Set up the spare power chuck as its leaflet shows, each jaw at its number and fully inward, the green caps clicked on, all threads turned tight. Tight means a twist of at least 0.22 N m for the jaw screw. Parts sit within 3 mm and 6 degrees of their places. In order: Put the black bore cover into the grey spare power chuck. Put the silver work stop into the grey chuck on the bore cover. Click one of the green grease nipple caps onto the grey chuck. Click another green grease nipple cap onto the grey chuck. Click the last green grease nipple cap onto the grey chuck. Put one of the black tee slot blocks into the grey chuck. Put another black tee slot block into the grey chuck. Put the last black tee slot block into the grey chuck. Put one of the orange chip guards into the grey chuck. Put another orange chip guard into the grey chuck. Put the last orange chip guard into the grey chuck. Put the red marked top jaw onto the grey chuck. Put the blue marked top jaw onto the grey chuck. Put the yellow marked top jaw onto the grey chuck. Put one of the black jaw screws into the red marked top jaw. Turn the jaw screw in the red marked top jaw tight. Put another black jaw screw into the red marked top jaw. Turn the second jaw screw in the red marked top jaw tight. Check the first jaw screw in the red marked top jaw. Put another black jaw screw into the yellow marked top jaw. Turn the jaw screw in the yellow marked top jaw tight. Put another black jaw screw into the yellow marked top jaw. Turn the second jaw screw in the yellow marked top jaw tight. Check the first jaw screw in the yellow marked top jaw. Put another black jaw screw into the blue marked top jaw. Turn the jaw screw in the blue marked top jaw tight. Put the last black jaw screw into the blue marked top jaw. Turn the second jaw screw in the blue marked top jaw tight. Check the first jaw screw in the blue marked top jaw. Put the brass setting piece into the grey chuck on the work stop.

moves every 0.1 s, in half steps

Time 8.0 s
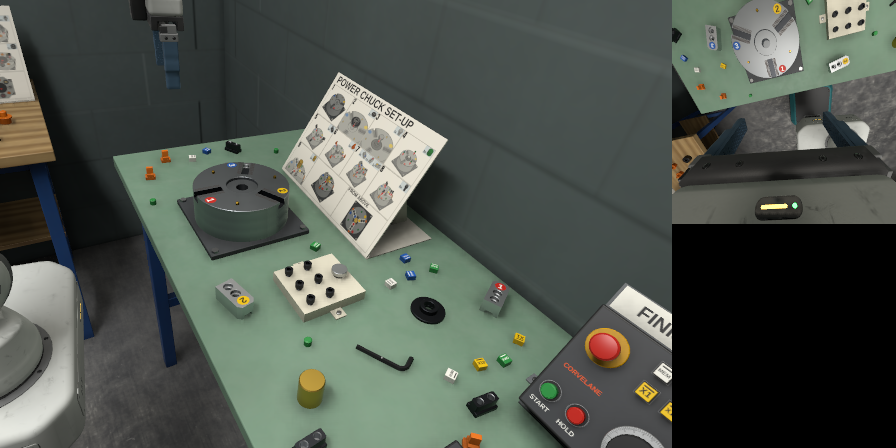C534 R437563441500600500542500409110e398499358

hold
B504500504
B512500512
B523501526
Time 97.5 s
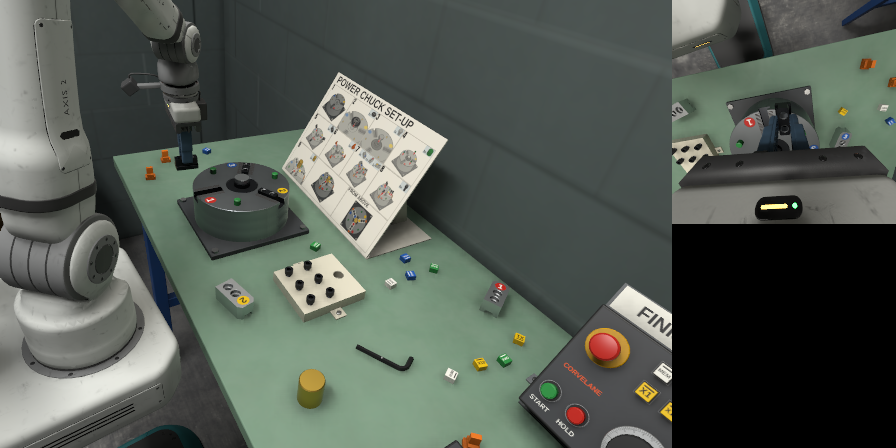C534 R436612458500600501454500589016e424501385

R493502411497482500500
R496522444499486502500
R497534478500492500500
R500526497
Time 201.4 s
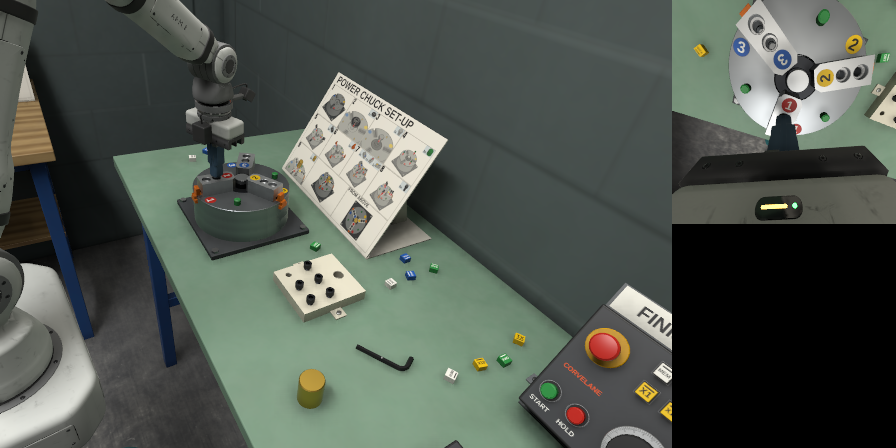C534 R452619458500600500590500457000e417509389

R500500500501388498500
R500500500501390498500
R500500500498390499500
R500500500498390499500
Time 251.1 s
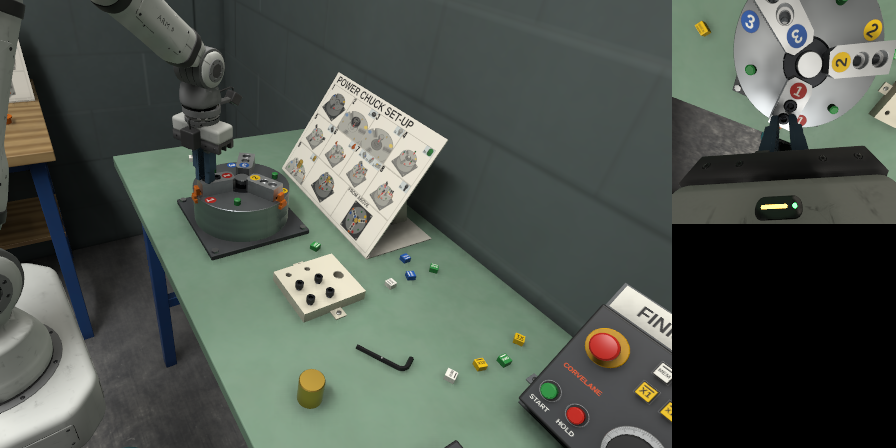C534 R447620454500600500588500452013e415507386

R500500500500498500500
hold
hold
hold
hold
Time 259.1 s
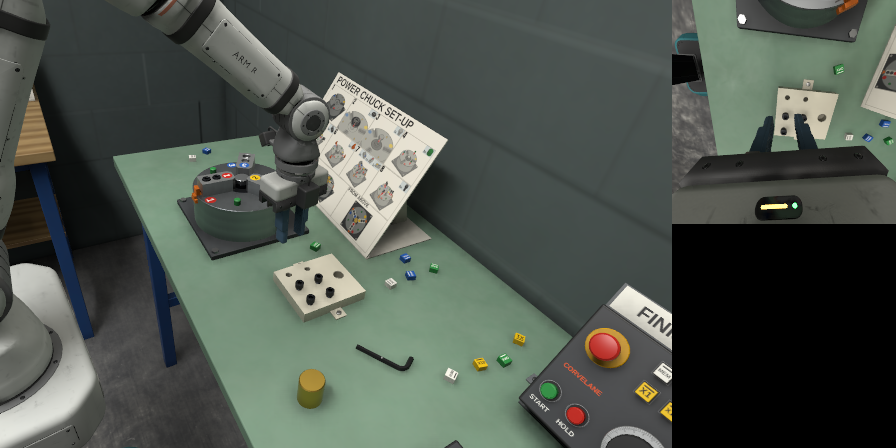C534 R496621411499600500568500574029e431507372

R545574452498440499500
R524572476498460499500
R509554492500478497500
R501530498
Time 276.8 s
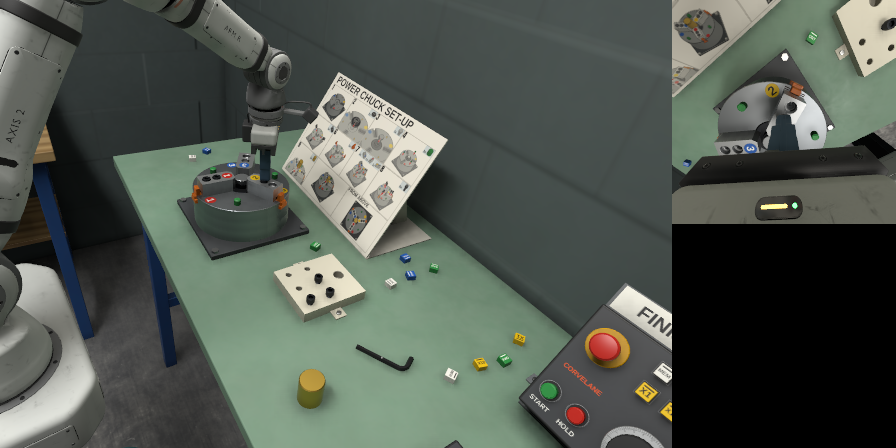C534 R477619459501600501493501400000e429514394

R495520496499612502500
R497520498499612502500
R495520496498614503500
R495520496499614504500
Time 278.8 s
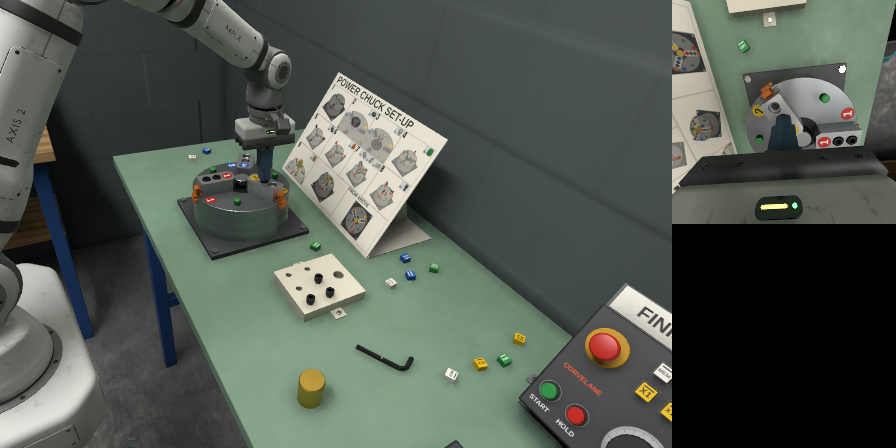C534 R476619459500600500421500439000e429514394

R500500500500388500500
R500500500500390500500
R500500500500390500500
R500500500500390500500
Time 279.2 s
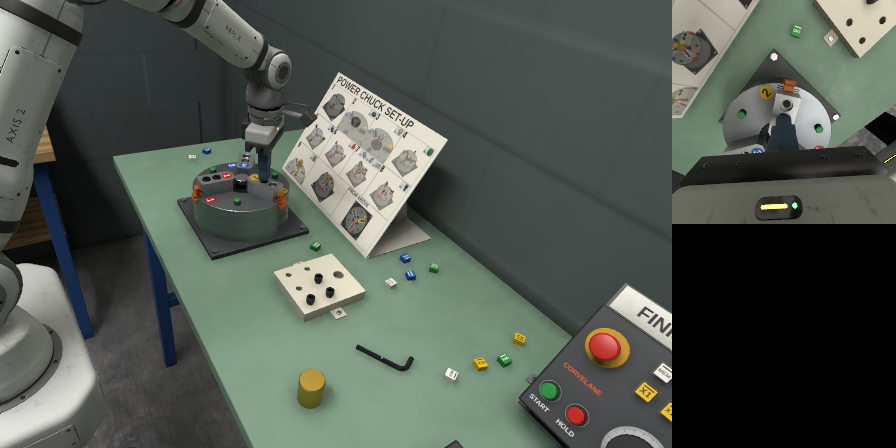C534 R476619459500600500492500400000e429514394

R500500500500390500500
R500500500500388500500
R500500500500388500500
R500500500500390500500
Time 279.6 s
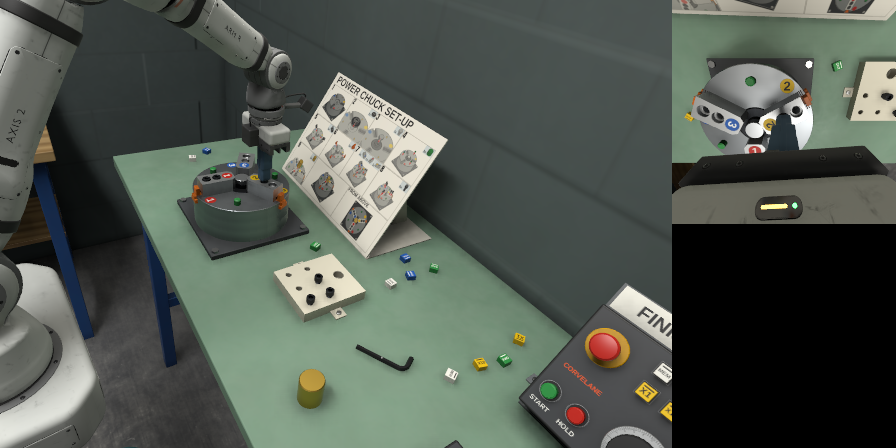C534 R476619459500600500569500428000e429514394

R500500500500390497500
R498500499500388497500
R498500499500388500500
R500500500500390500500
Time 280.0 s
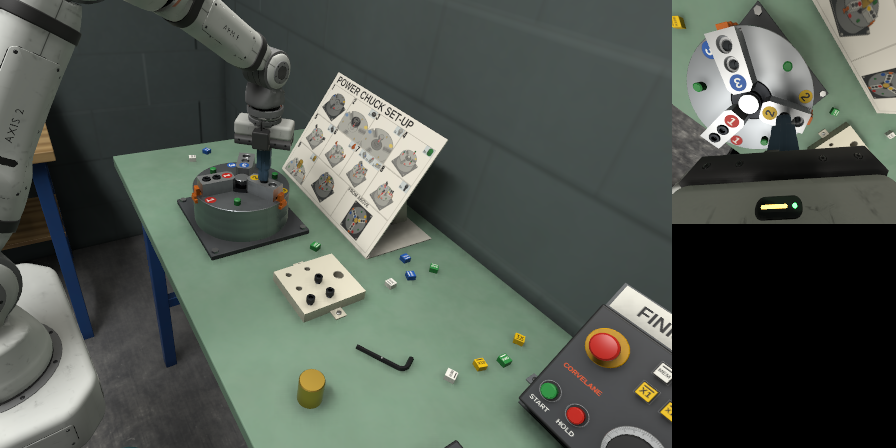C534 R476619459500600500600500502000e429514394

R502502501500390500500
R500500500498390499500
R500500500498390499500
R500500500500388500500
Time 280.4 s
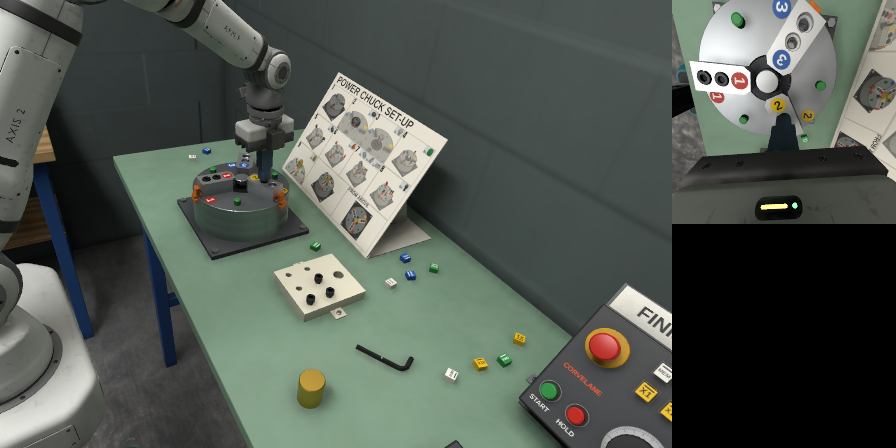C534 R476619459500600500566500575000e429514394

R500500500500388500500
R500500500500390500500
R498498499500390500500
R498500499500388500500
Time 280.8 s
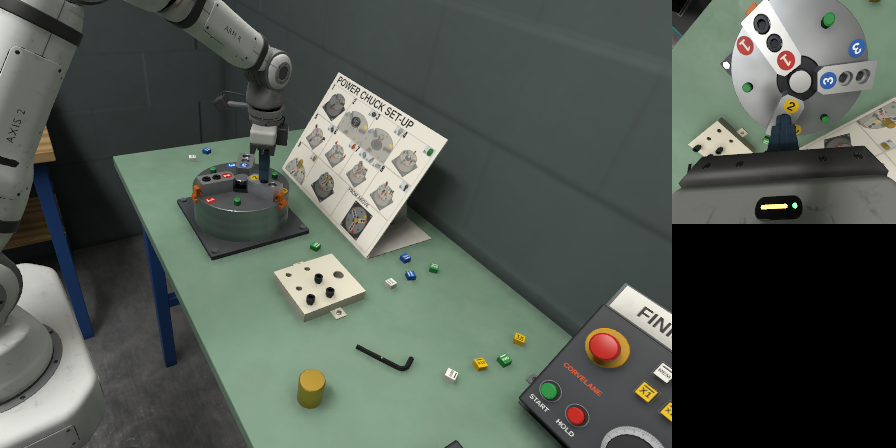C534 R476619459500600500488500599000e429514394

R501500498500388500500
R500502500500398500500
R500508500500436500500
R500516500500484500500
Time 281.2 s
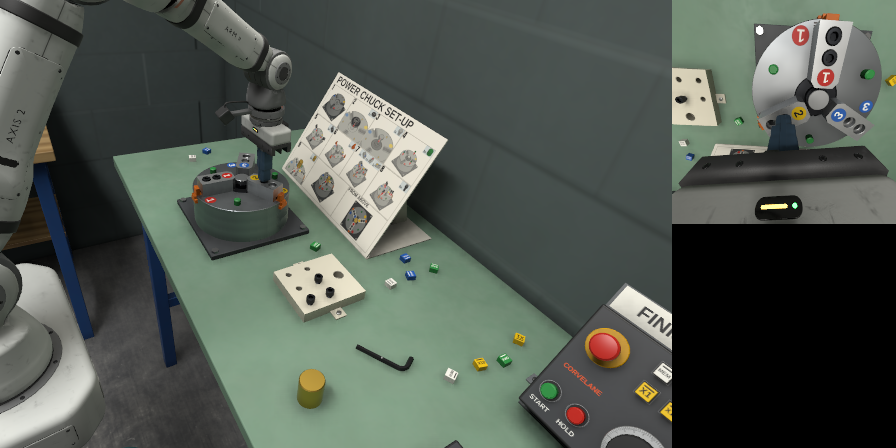C534 R476619459500600500434500576000e429514394

R500518500500542500500
R500518500500588500500
R500518500500610500500
R500518500499614502500
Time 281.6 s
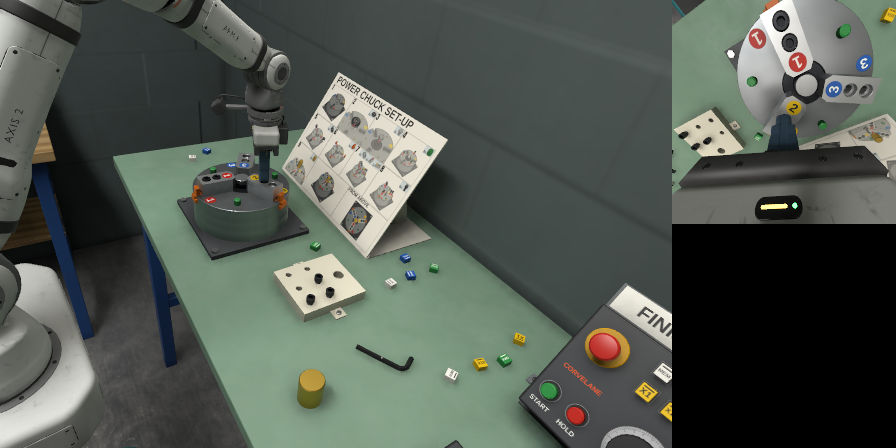C534 R476619459500600501492499600000e429514394

R500518500499614502500
R501518498499614502500
R501518498500614500500
R501518498500614500500
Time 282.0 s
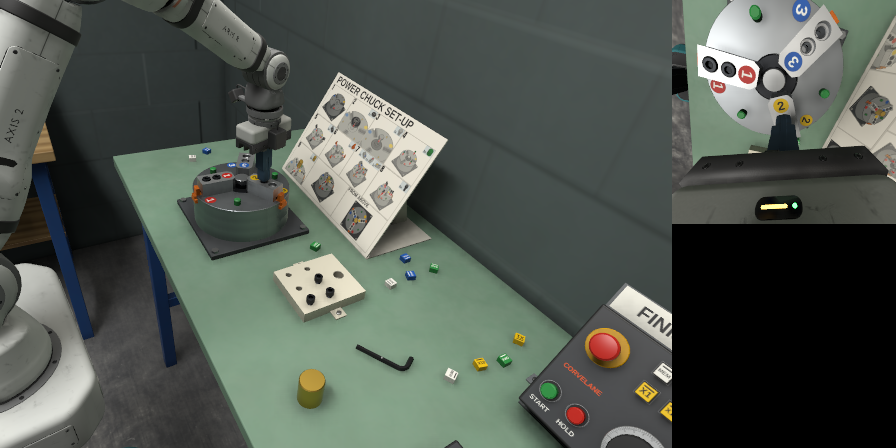C534 R476619459501600501568499573000e429514394

R502518497499614502500
R502518497499614502500
R502518497499614502500
R501518496499614502500
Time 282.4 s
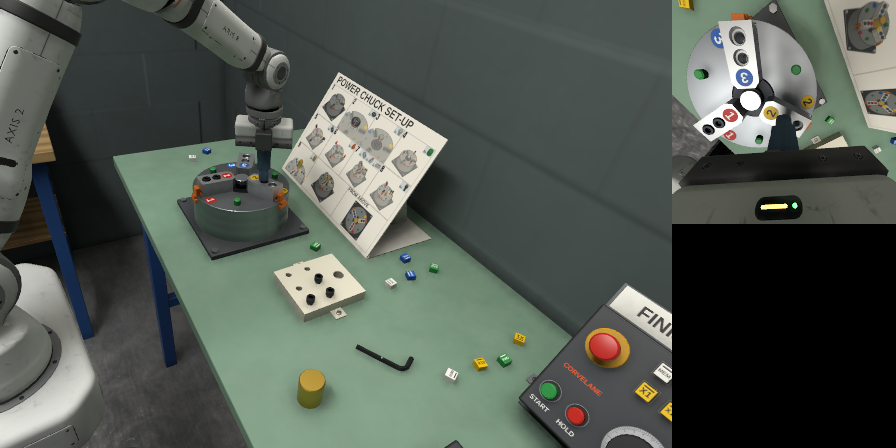C534 R476619460501600501600499498000e429514394

R502518494499614502500
R502518494499612502500
R501518496499612502500
R501518496499614502500
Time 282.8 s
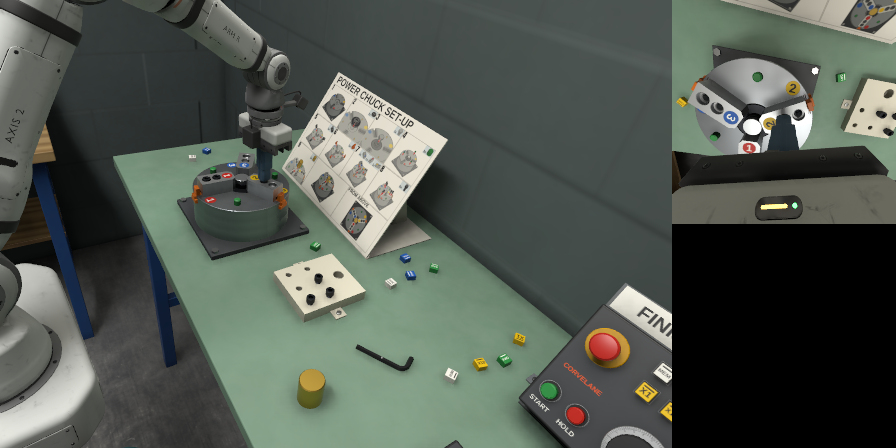C534 R476619460501600501566500425000e429514394

R499518494499614502500
R499518494499614502500
R499518494498614503500
R498518496498614503500
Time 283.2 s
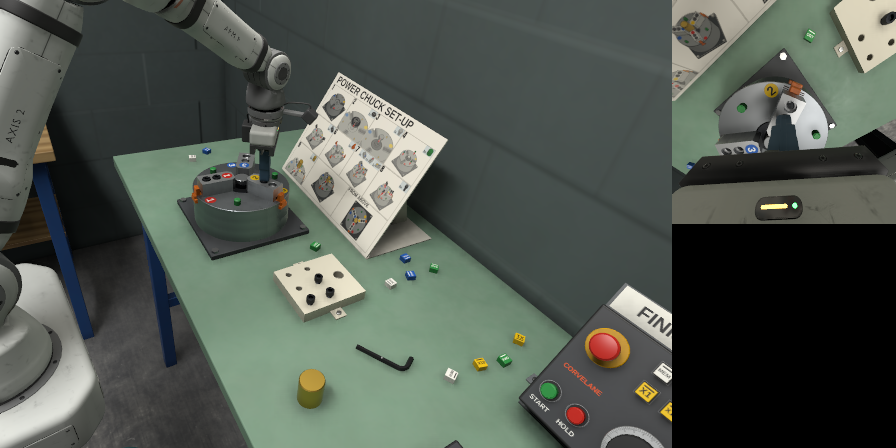C534 R477619460500600501489501401000e429514394

R498518496499614502500
R498518496499614502500
R497518495499614502500
R495518496498614503500
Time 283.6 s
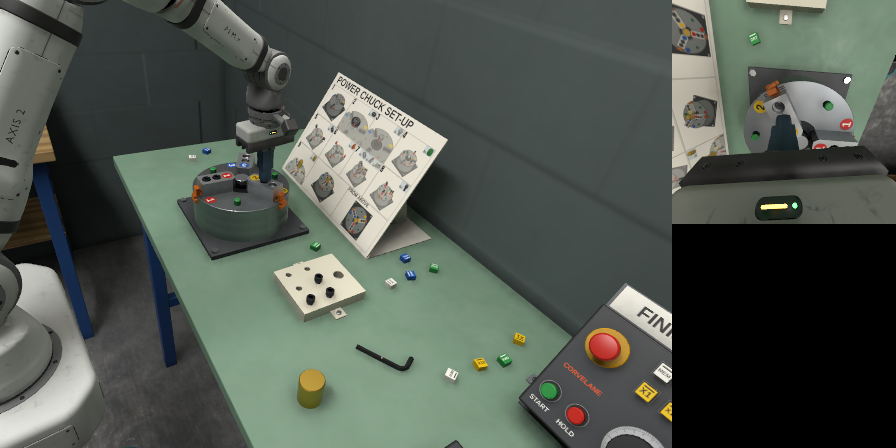C534 R477619459501600501419501442000e429514394

R495518496498614503500
R497518498499614502500
R497518498499612502500
R496518499500604503500
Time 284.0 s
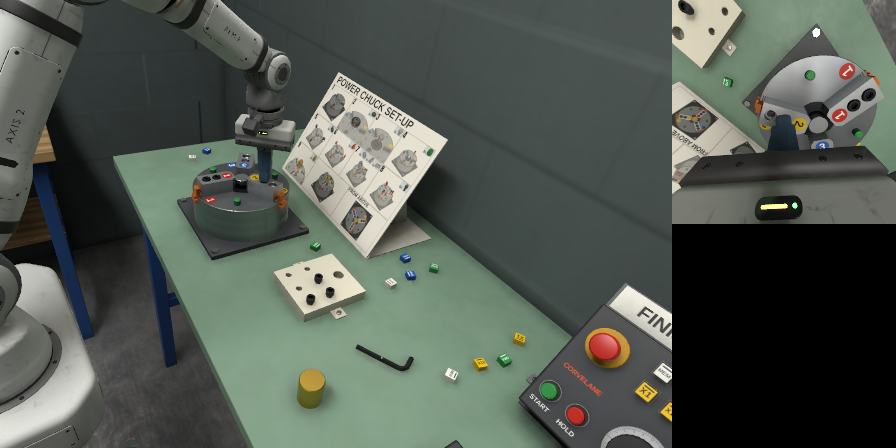C534 R477619459500600500402500520000e429515394

R497518500499568502500
hold
R497518500499506502500
hold
R497516500
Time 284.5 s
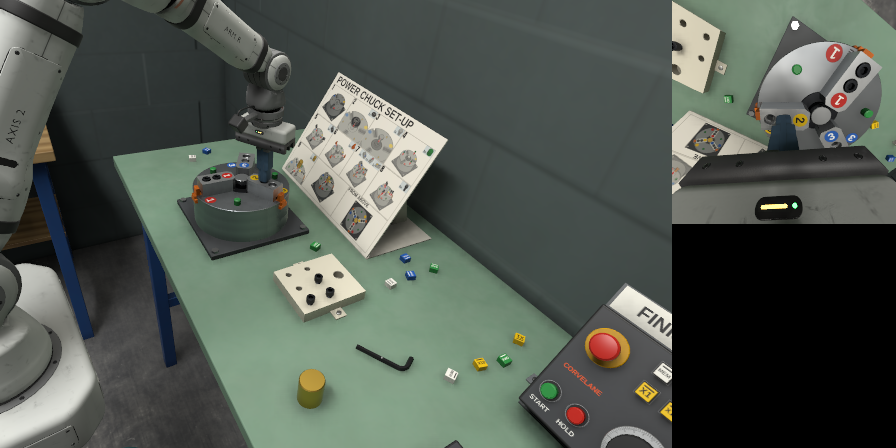C534 R477619459500600500408500539000e429515394

R497508500
R497500500499494502500
R498498499500456500500
R498498499500414500500
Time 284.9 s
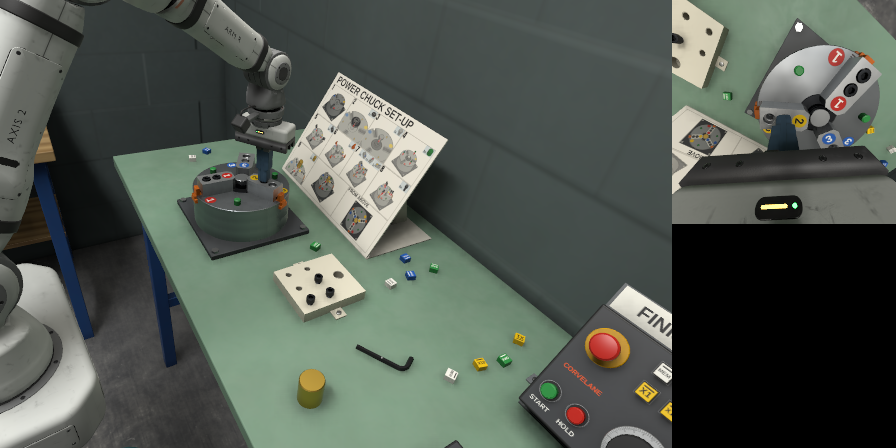C534 R476619459500600500403500526000e429514394

R500498500500394500500
R500500500500390500500
R500500500500388500500
R500500500500388500500
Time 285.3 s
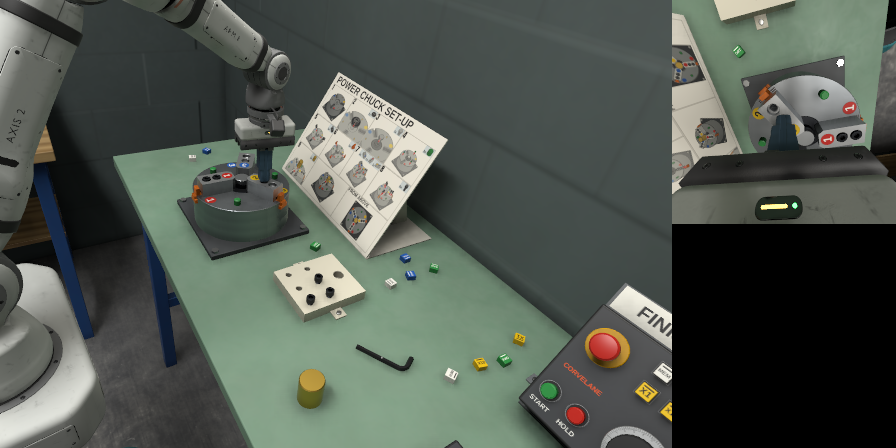C534 R476619459500600500415500447000e429514394

R500500500500390500500
R500500500500390500500
R500500500498388499500
R500500500498388499500
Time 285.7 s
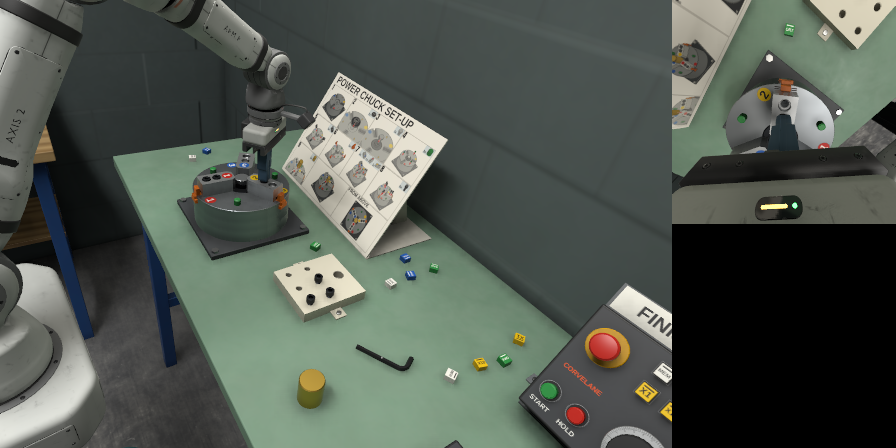C534 R476619459500600500482500402000e429514394

R500500500500390500500
R501500498500390500500
R500500500500390500500
R500500500500388500500
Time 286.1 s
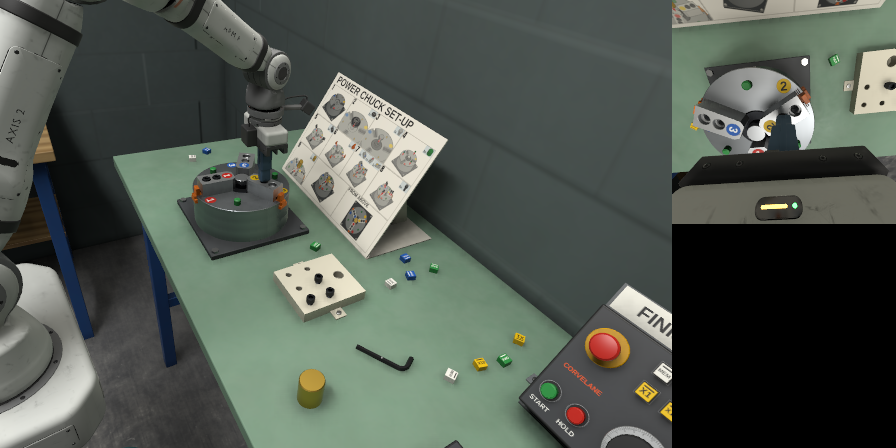C534 R476619459500600500561500421000e429514394

R500500500498388499500
R500500500498390499500
R500500500500390500500
R500500500500390500500
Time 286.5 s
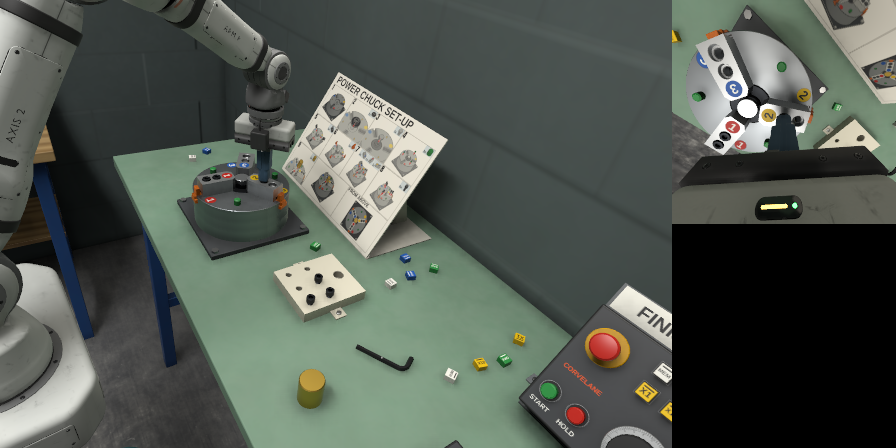C534 R476619459500600500600500492000e429514394

R498500499500388500500
R498500499500388500500
R500500500500390500500
R500500500498390499500
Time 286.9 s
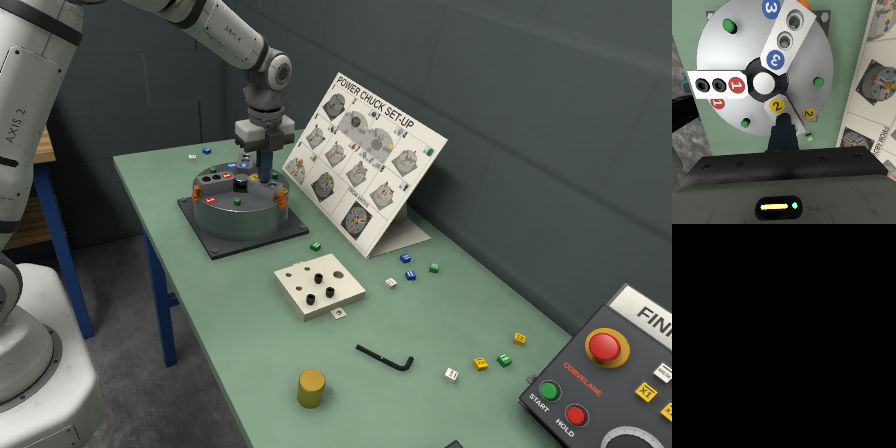C534 R476619459500600500573500568000e429514394

R500500500500390497500
R500498500500388500500
R500498500500388500500
R500500500500390500500
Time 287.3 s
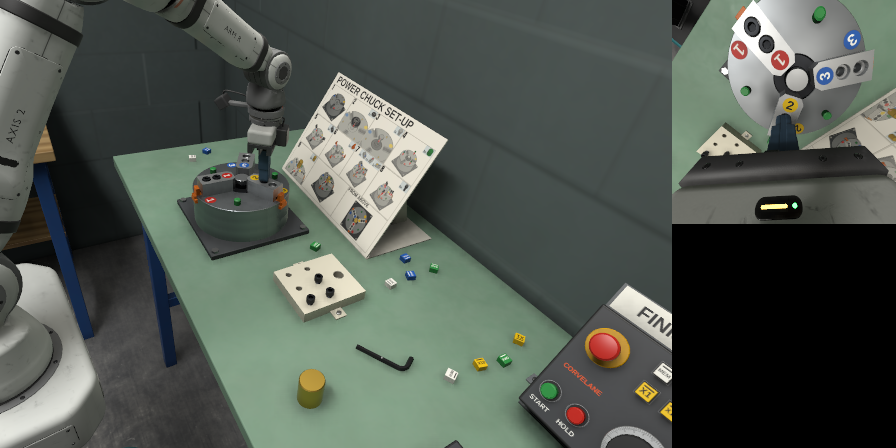C534 R476619459500600500498500600000e429514394

R500500500500390500500
R500502500500396500500
R500510500500436500500
R498516499500484500500
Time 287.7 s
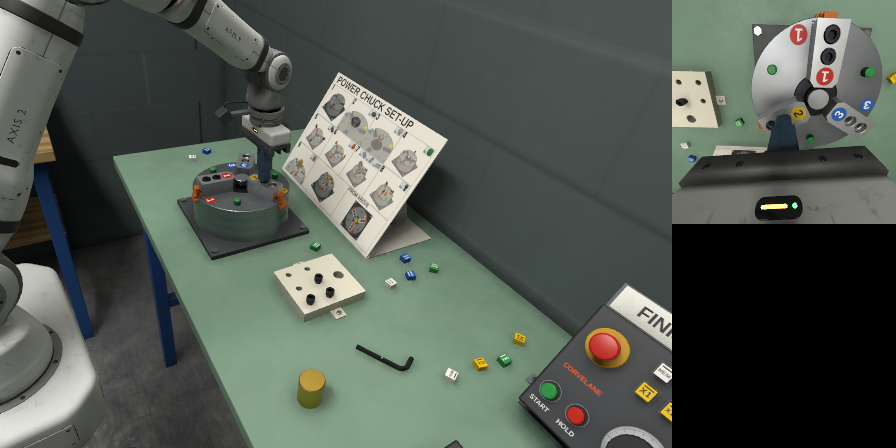C534 R476619459500600500435500576000e429514394

R500516500500542500500
R500518500499590502500
R500518500499610502500
R500518500500612500500
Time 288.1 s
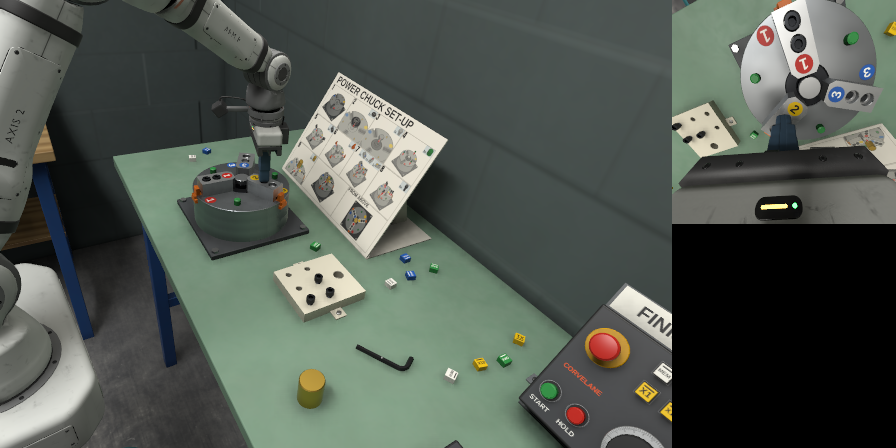C534 R476619459500600500481500598000e429515394

R500518500500614500500
R501518498499614502500
R501518498499614502500
R501518498499614502500
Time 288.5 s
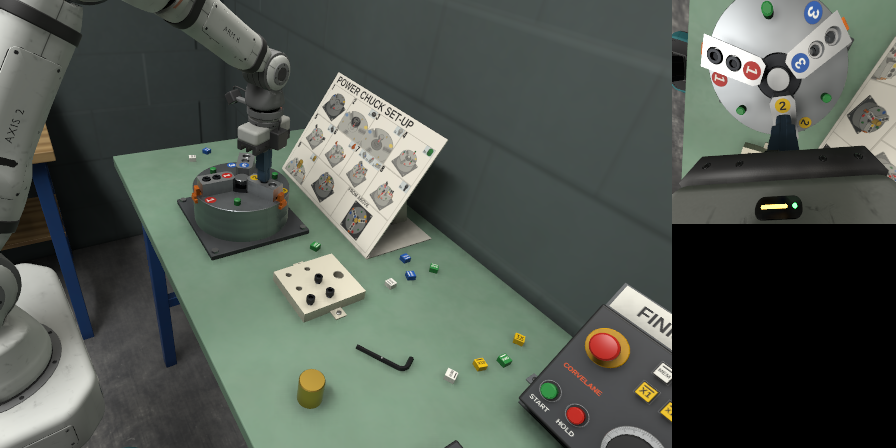C534 R476619459500600501560499580000e429514394

R502518497499614502500
R502518497499614502500
R502518497499614502500
R502518497499614502500
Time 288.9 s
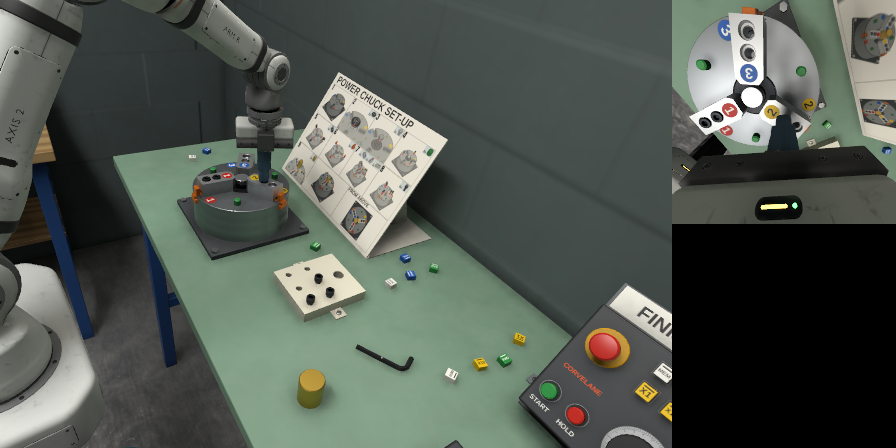C534 R476619460500600501600500509000e429515394

R501518496499614502500
R502518494499614502500
R501518496499614502500
R501518496499612502500
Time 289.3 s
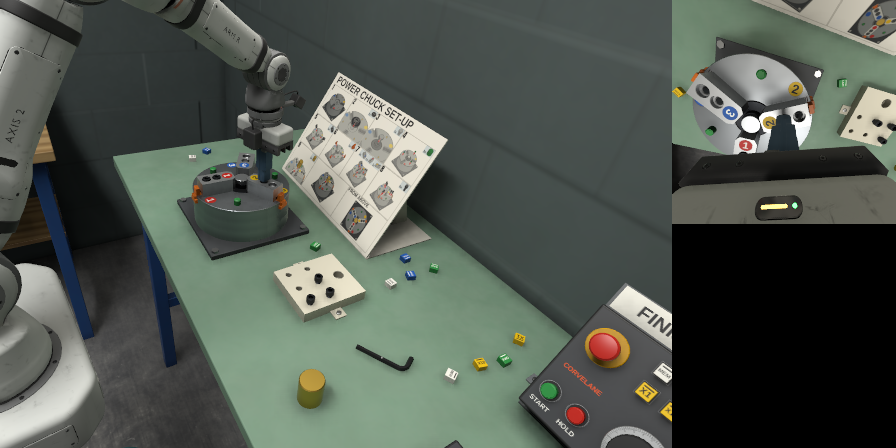C534 R476619460500600501573500432000e429515394

R501518496499612502500
R499518494497614500500
R499518494499614502500
R499518494499614502500
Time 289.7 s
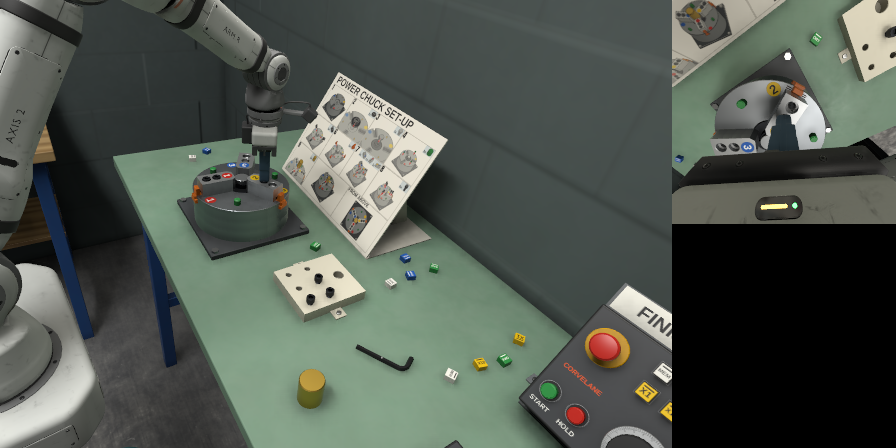C534 R477619460501600501500501400000e429514394

R498518496498614503500
R498518496498614503500
R498518496499614502500
R498518496499614502500
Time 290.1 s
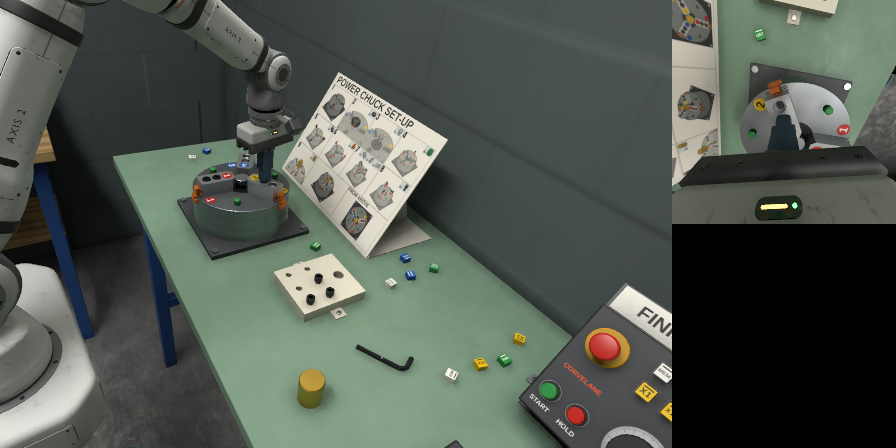C534 R477619460501600501425501433000e429515394

R498518496499614502500
R497518498499614502500
R497518498499612502500
R497518498500606503500
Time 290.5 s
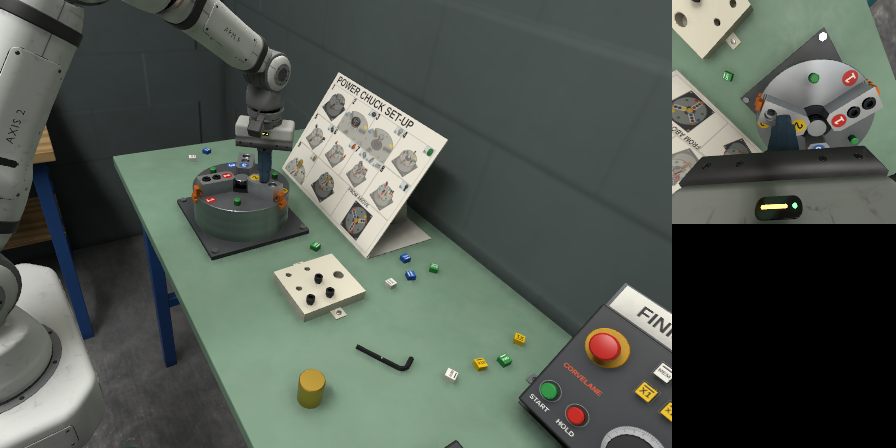C534 R477619459501600500401501510000e429515394

R498518499499568502500
R498518499499526502500
hold
hold
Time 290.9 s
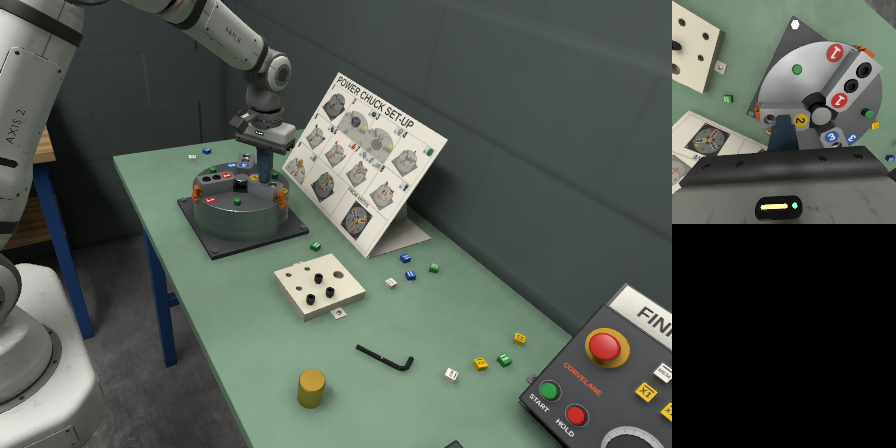C534 R477619459500600501408500539000e429515394

R497508500
R496500499499494502521
R497498500499456502500
R497498500500416500500
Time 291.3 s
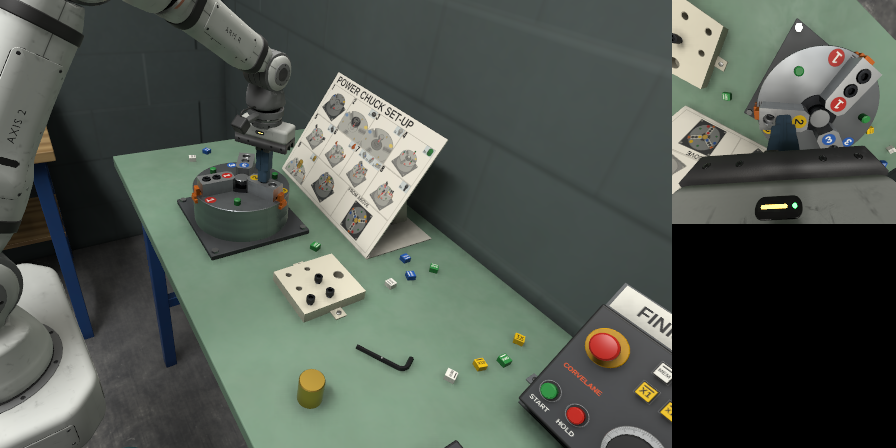C534 R476619459500600500403500525003e429515394

R500500500500396500500
R500500500500392500500
R500500500500390500500
R500500500500390500500
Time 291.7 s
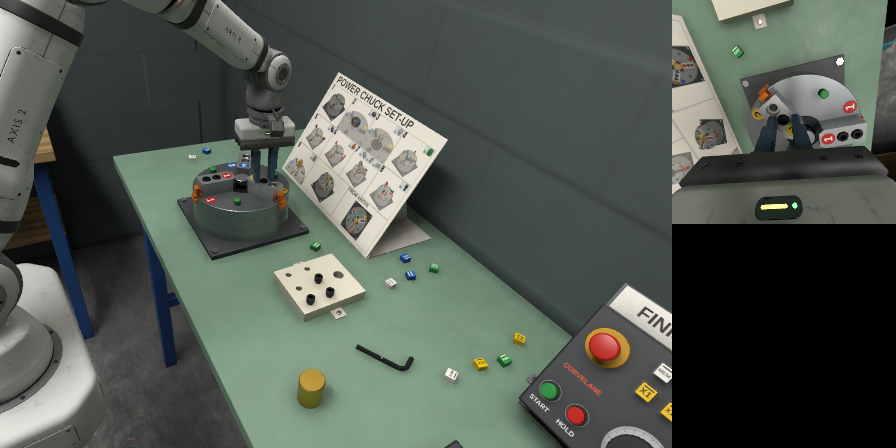C534 R476619459500600500414500448021e429515394

R500500500500392500500
R500500500500392500500
R500500500500390500500
R500500500500390500500
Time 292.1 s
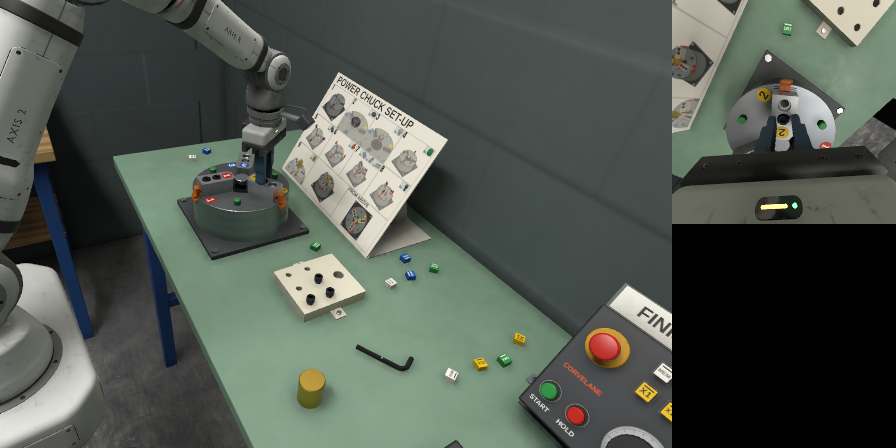C534 R476619459500600500479500402021e429515394

R500500500500392500500
R500500500500392500500
R500500500500390500500
R500500500501390498500
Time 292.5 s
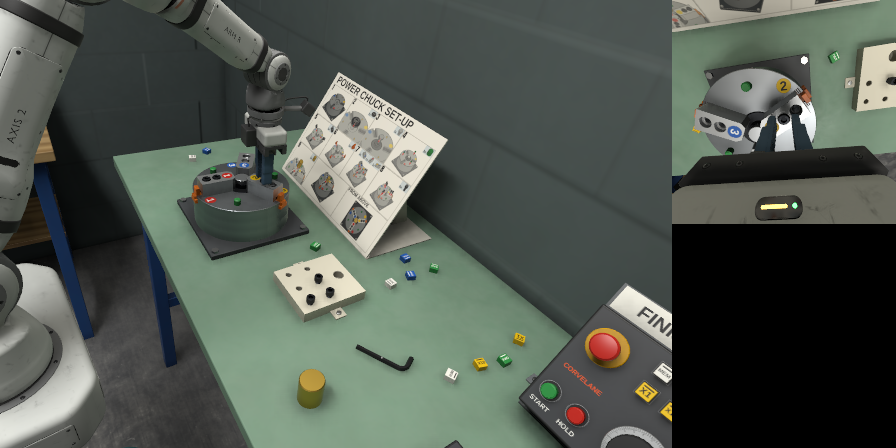C534 R476619459500600500558500418021e429515394

R500500500501392498500
R500498497498392499500
R500500497498392499500
R500500500500398500500
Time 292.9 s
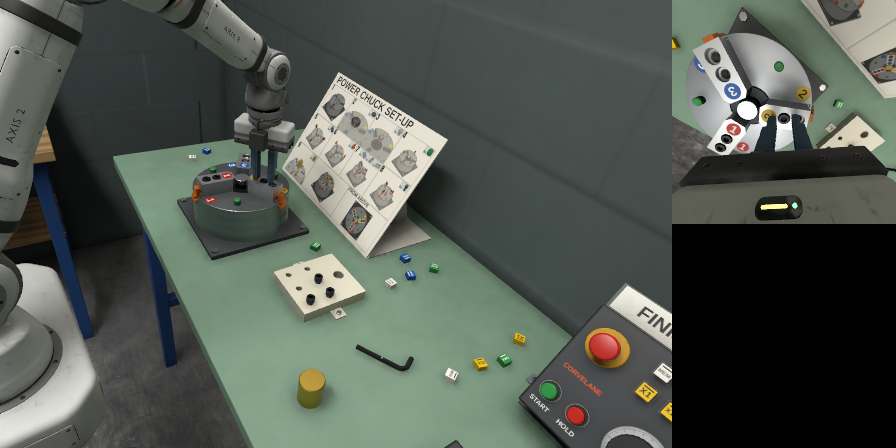C534 R476619459500600500599500486021e429514394

R500504500500436500500
R500508500
R500508500500496500500
hold
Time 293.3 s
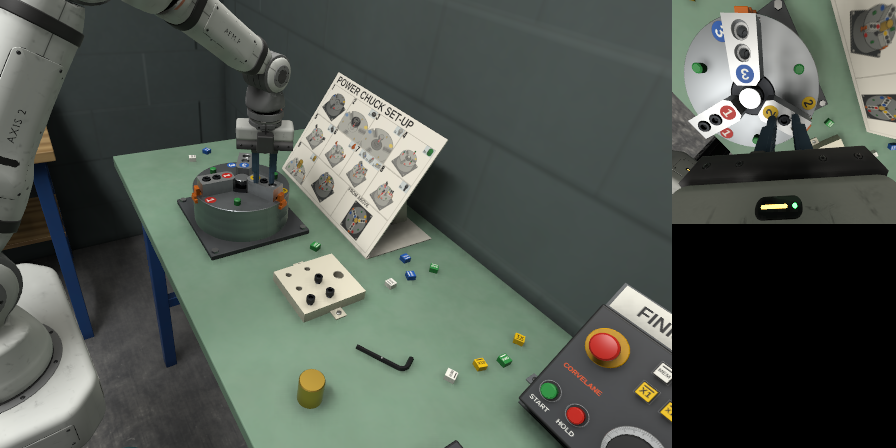C534 R476620459500600500599500515021e429515394

hold
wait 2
R500502500500502500479
hold
hold
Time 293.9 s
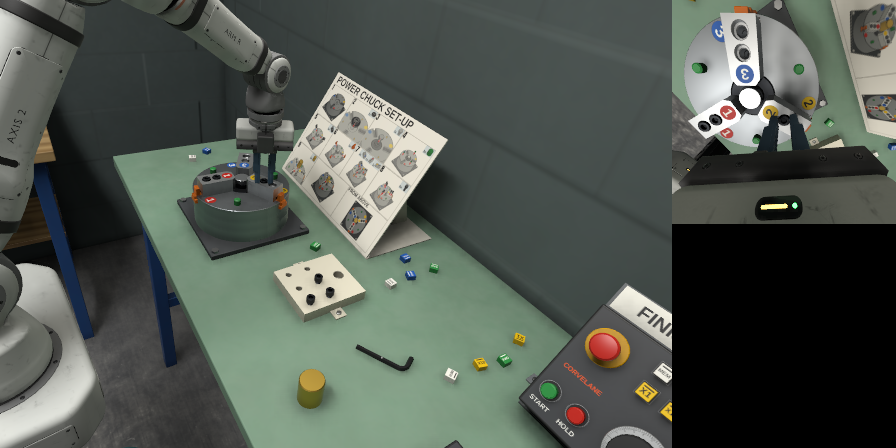C534 R476620459500600500599500514015e429515394

hold
R500502500500520500500
R500502500500558500500
R500502500500584500500
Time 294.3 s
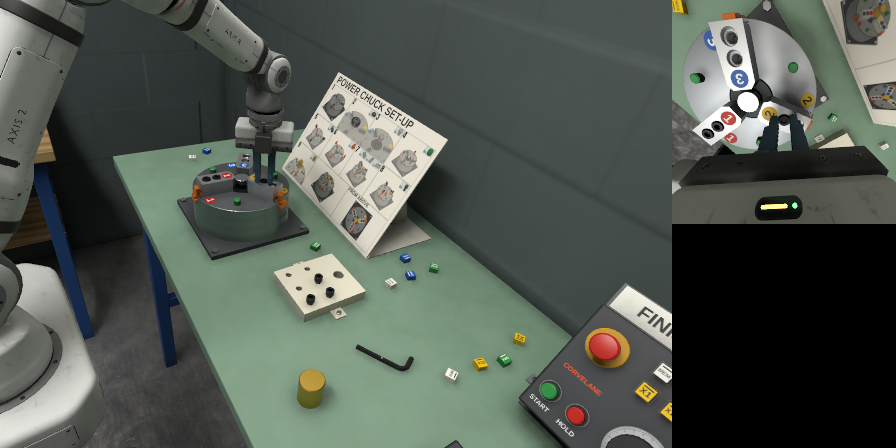C534 R476620459500600500600500495015e429515394

R497502500500592500500
R499502502500594500500
R500502500500594500500
R500502500500594500500
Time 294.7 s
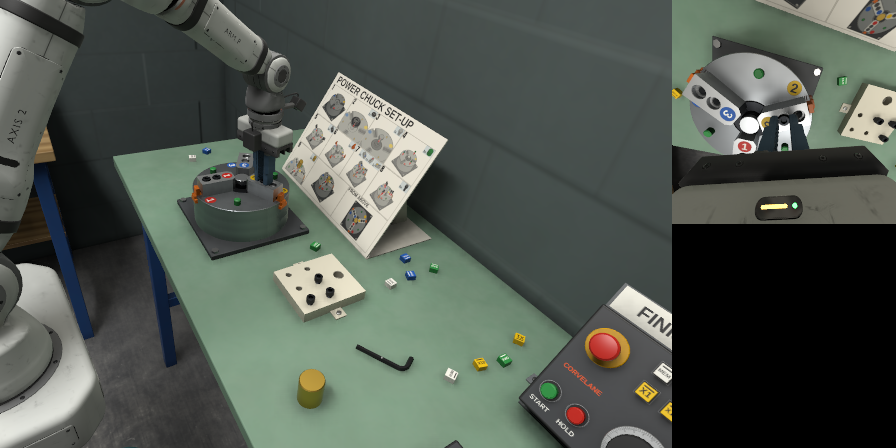C534 R476620459500600500573500432015e429515394

R500502500500592500500
R500502500500580500500
R500502500500558500500
R500502500500544500500
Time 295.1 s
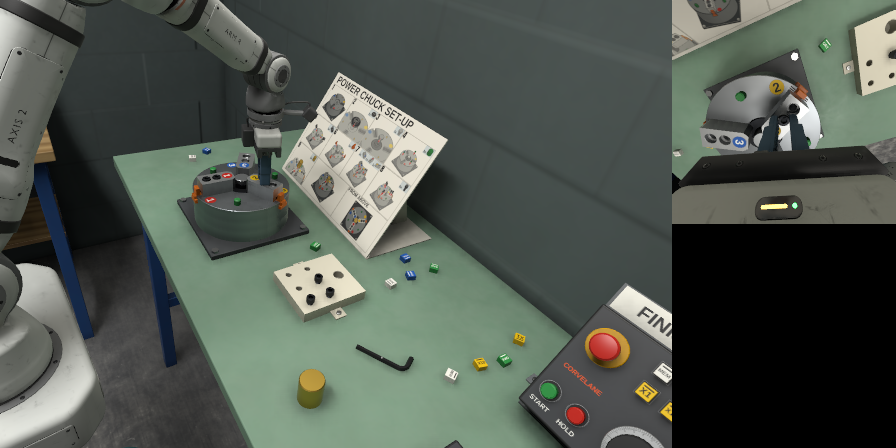C534 R476620459500600500524500403015e429515394

R500502500500538500500
R498502499500538500500
R500502500500538500500
R500502500500538500500
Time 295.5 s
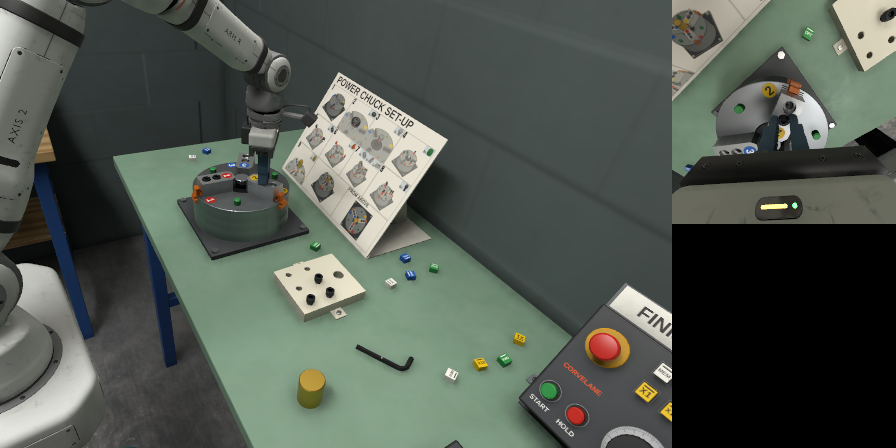C534 R476620459500600500495500400015e429515394

R498502499500538500500
R498502499500536500500
R498502499500536500500
R498502499500538500500
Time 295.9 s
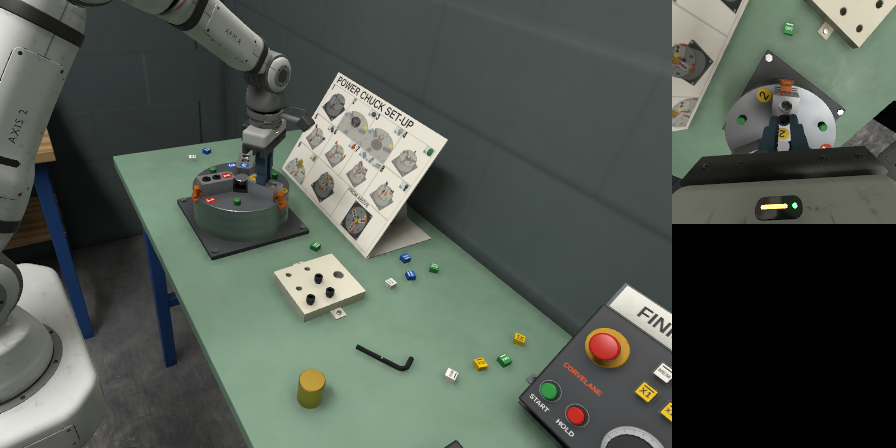C534 R476620459500600500468500405015e429515395

R500502497500538500500
R500502497500532500500
R500502497500522500500
R500502497500516500500
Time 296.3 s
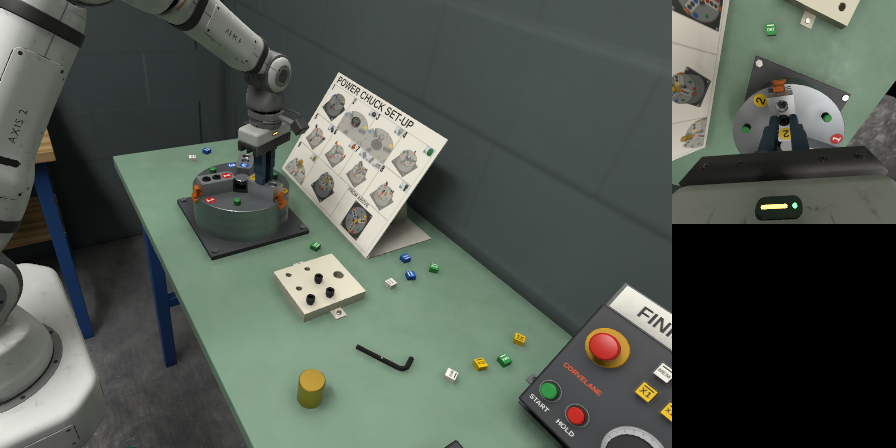C534 R476620459500600500446500416015e429515395

R500502497500514500500
R500502497500512500500
R500502497500512500500
R500502497500518500500
